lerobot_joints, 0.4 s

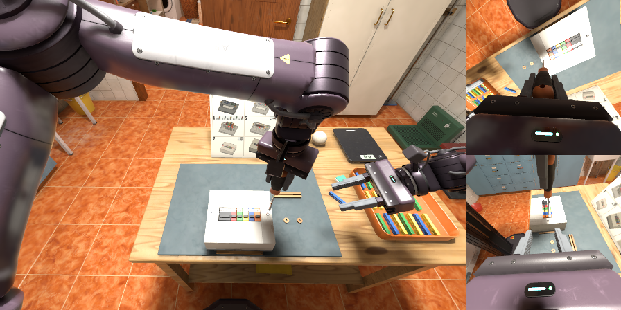R joints 121 95 -126 113 -60 50 -149, 381 -263 232, 1 86 -51, 100 -1 1, 46. L joints 123 -5 -105 89 -72 33 154, 403 -107 262, 0 0 -100, 53 85 0, 33. Torso joints 750. Base. Camera 134 -3 650, 67 1 -74, 1 -100 0
{"right_j1.pos": 121.4, "right_j2.pos": 95.0, "right_j3.pos": -125.9, "right_j4.pos": 112.6, "right_j5.pos": -60.3, "right_j6.pos": 50.5, "right_j7.pos": -149.4, "right_grip.pos": 42, "left_j1.pos": 123.0, "left_j2.pos": -5.5, "left_j3.pos": -104.8, "left_j4.pos": 89.3, "left_j5.pos": -71.8, "left_j6.pos": 33.1, "left_j7.pos": 154.1, "left_grip.pos": 30, "t1.pos": 750.4, "forward.pos": 0.0, "left.pos": 0.0, "turn_left.pos": 0.0}

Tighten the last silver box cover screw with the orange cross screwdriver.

{"right_j1.pos": 121.4, "right_j2.pos": 95.0, "right_j3.pos": -125.9, "right_j4.pos": 112.6, "right_j5.pos": -60.3, "right_j6.pos": 50.5, "right_j7.pos": -149.4, "right_grip.pos": 42, "left_j1.pos": 122.7, "left_j2.pos": -5.4, "left_j3.pos": -104.8, "left_j4.pos": 89.4, "left_j5.pos": -71.8, "left_j6.pos": 32.8, "left_j7.pos": 154.5, "left_grip.pos": 0, "t1.pos": 750.4, "forward.pos": 0.0, "left.pos": 0.0, "turn_left.pos": 0.0}
